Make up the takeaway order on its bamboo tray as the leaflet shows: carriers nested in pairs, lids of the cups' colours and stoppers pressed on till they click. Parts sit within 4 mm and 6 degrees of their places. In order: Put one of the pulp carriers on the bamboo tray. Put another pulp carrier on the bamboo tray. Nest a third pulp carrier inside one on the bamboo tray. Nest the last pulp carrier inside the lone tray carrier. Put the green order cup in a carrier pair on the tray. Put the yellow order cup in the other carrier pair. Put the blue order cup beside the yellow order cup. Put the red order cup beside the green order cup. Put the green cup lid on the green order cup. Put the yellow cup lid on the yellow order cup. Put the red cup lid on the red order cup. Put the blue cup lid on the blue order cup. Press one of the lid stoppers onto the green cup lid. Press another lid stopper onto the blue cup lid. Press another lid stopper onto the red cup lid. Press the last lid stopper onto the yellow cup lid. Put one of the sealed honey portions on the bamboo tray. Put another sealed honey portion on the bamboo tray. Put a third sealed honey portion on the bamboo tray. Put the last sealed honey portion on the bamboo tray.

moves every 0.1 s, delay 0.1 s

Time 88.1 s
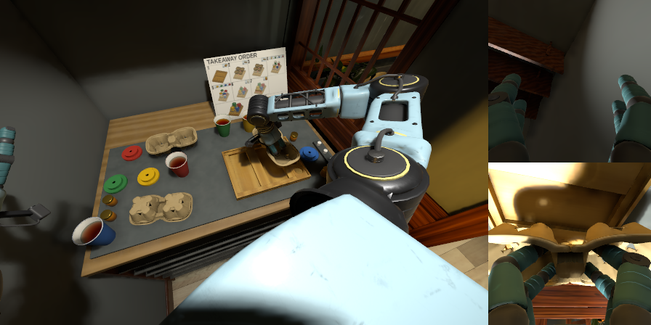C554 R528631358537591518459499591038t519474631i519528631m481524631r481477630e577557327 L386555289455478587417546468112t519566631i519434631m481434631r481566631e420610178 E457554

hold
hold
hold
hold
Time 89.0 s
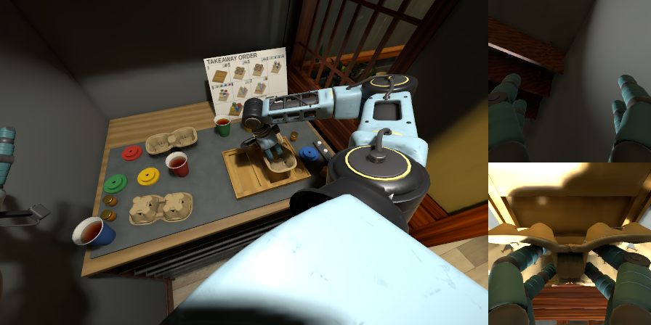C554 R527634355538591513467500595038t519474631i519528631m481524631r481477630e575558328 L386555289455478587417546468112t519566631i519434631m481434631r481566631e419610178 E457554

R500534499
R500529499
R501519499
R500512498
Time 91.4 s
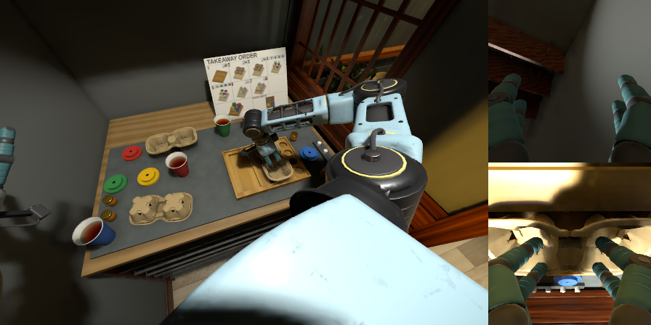C554 R527638355538592514467499594077t519453631i519546632m481546631r481454632e575559328 L386555289455478587417546468112t519566631i519434631m481434631r481566631e419610178 E457554

R482450492
R463463484499503503500
R444477478498504505500e465504519
R430488473497505507500
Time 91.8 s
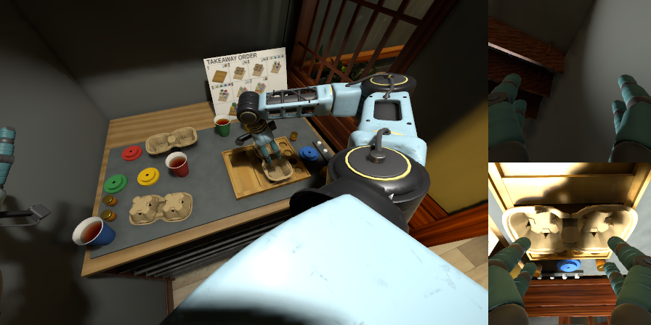C554 R517625351535593512469499595091t519446631i519554631m481554631r481447631e571558331 L385555289455478587417546468112t519566631i519434631m481434631r481566631e419610178 E457554

R423495470497505508500
R421499468497504508500
R421501466498505509500
R421502465498505509500
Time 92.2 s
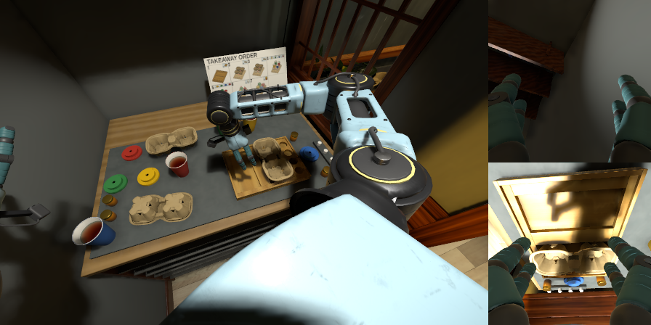C554 R493624342528596508474499597092t519446631i519554631m481554631r481447631e554562337 L386555289455478587417546468112t519566631i519434631m481434631r481566631e420610178 E457554

R422503463498505510500
R422503461498505510500e435512499
R423503460498505510500e437509495
R424502458498504510500
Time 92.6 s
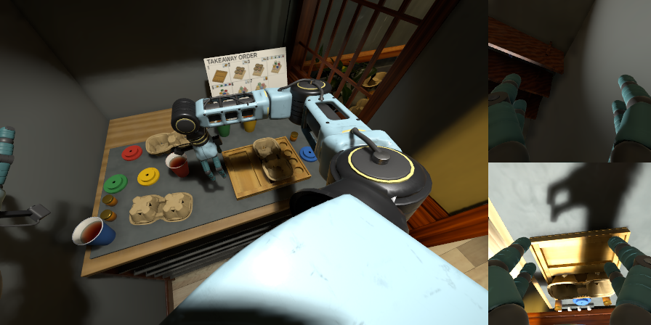C554 R468625330519598505480499598092t519446631i519554631m481554631r481447631e533566337 L386555289455478587417546468112t519566631i519434631m481434631r481566631e420610178 E457554

R425502457498504510500
R425502456499505510500
R426503456499505510500
R429503457499505510500
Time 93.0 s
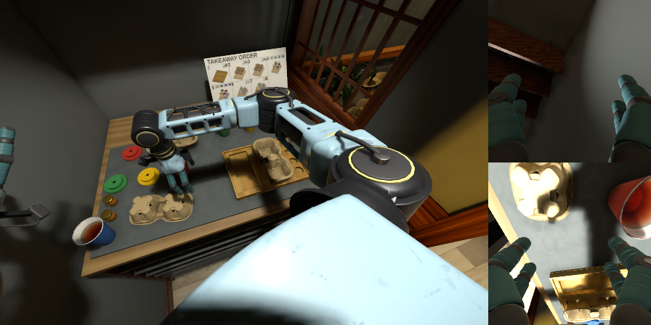C554 R444626317510599502485499599092t519446631i519554631m481554631r481447631e513569332 L386555289455478587417546468112t519566631i519434631m481434631r481566631e420610178 E457554

R435502460499504510500e449503471
R449502468499503508500e460500475
R463501477500502507500
R479501486
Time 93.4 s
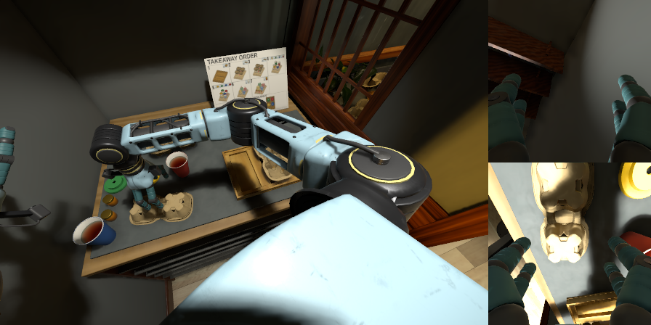C554 R426626306503600501489500599092t519446631i519554631m481554631r481447631e500569323 L386555289455478587417546468112t519566631i519434631m481434631r481566631e420610178 E457554

R490500493500501503500
hold
hold
hold
hold
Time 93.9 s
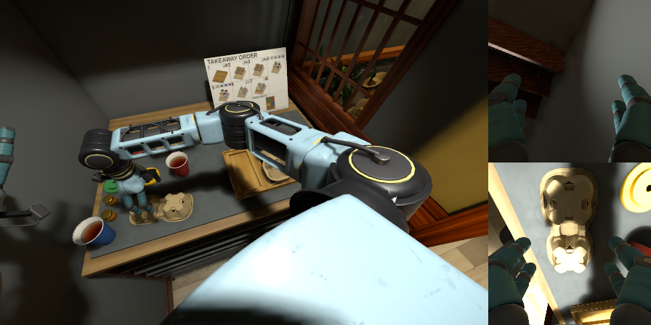C554 R423626305500600501490499599092t519446631i519554631m481554631r481447631e498569322 L386555289455478587417546469112t519566631i519434631m481434631r481566631e420610178 E457554

hold
R502500500
R503500501
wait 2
R502500500
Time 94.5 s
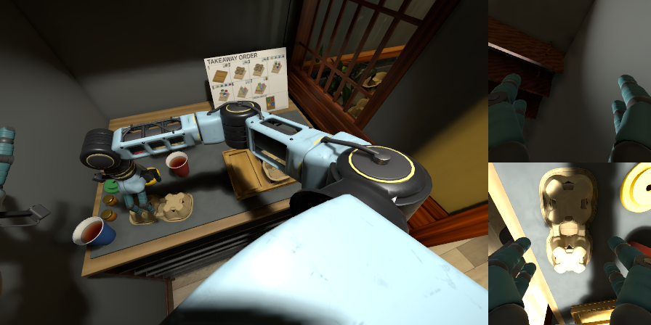C554 R423627305500600501490499600092t519446631i519554631m481554631r481447631e498569322 L386555289455478587417546469112t519566631i519434631m481434631r481566631e420610178 E457554

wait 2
R500508500
R500518499
R500534499499500500500
R501546499
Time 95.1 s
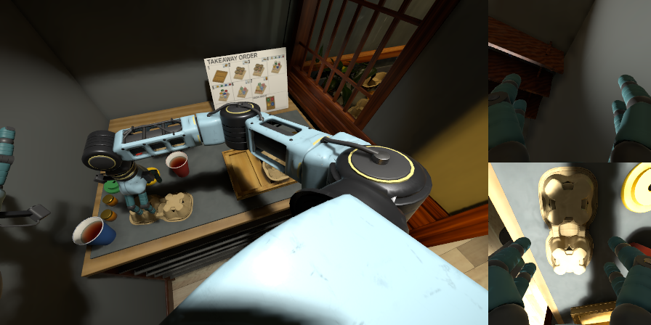C554 R423630305500600501490500600092t519446631i519554631m481554631r481447631e498572321 L386555289455478587417546468112t519566631i519434631m481434631r481566631e420610178 E457554

R501550500
R501546500
R501534500
R502523499
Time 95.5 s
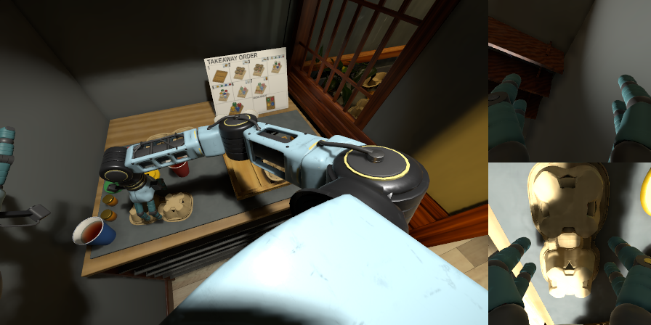C554 R423645305501600499490501600092t519446631i519554631m481554631r481447631e497578317 L386555289455478587417546468112t519566631i519434631m481434631r481566631e420610178 E457554

R502512499
hold
R501502500
Rt500506500i500494500m500494500r500505500
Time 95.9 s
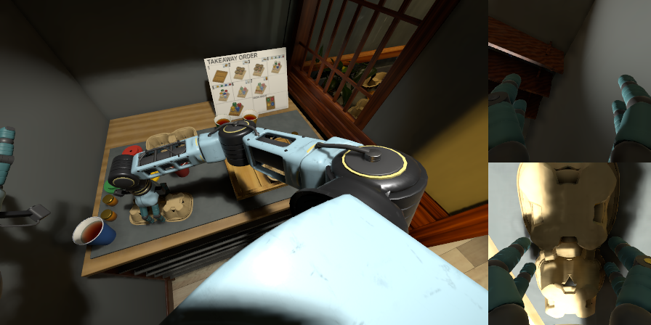C554 R423649305500600500490500600092t519446631i519554631m481554631r481447631e497579317 L386555289455478587417546469112t519566631i519434631m481434631r481566631e420610178 E457554

Rt500512500i500488500m500488500r500511500
Rt500512500i500488500m500488500r500511500
Rt500512500i500488500m500488500r500511500
Rt500512500i500488500m500488500r500511500
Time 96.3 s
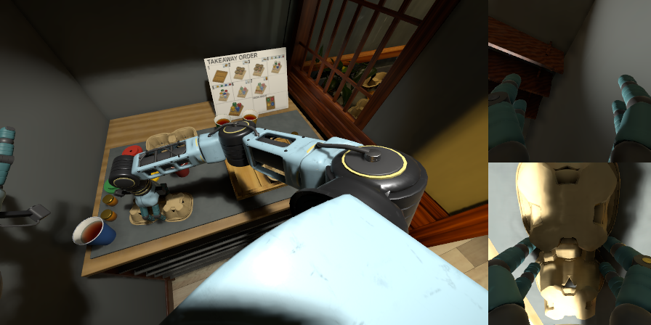C554 R423650305500600500490500600070t519457631i519544631m481544631r481456631e497579317 L386555289455478587417546469112t519566631i519434631m481434631r481566631e420610178 E457554

Rt500512500i500488500m500488500r500511500
Rt500501500i500499500m500499500r500503500
Rt500502500i500495500m500495500r500505500
Rt500505499i500489499m500489499r500510499
Rt500508499i500485498m500485498r500514498
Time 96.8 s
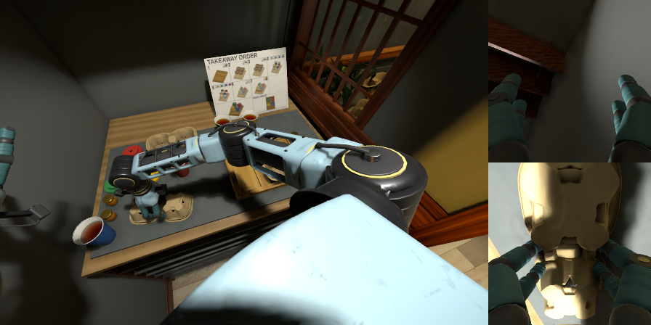C554 R423650305500600500490500600056t518464631i519537631m481537631r481462631e497579317 L386555289455478587417546469112t519566631i519434631m481434631r481566631e420610178 E457554

Rt500508499i500486498
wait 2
R504491500
R508482500e506491510
R522468502e520486523
R538458504
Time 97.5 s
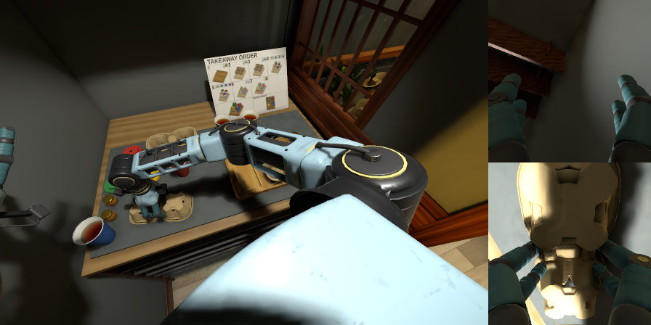C554 R424647305500600500490500599056t518464631i519536631m481537631r481463631e500577320 L386555289455478587417546469112t519566631i519434631m481434631r481566631e420610178 E457554

R553453506
R559454508
R552462506
R539472505
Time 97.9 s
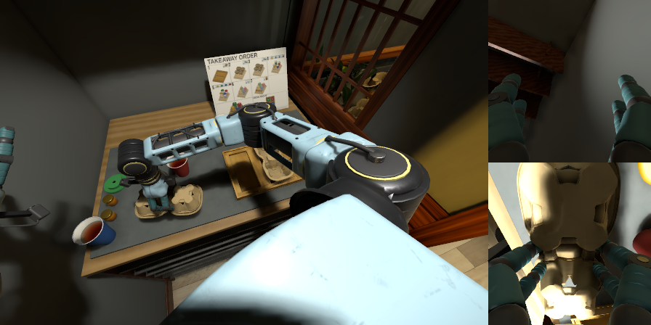C554 R437634306499600500490500600056t518464631i519536631m481537631r481463631e511574329 L386555289455478587417546469112t519566631i519434631m481434631r481566631e420610178 E457554

R523483502
R512492501
R505497500500500499500
hold
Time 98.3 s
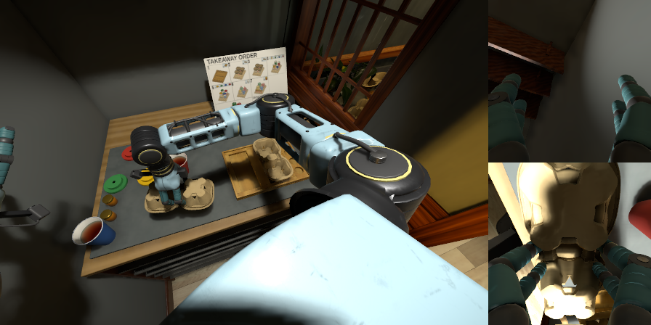C554 R446627308500600500490500599056t518464631i519536631m481537631r481463631e519571333 L386555289455478587417546469112t519566631i519434631m481434631r481566631e420610178 E457554

hold
hold
hold
B500500496
B500501490
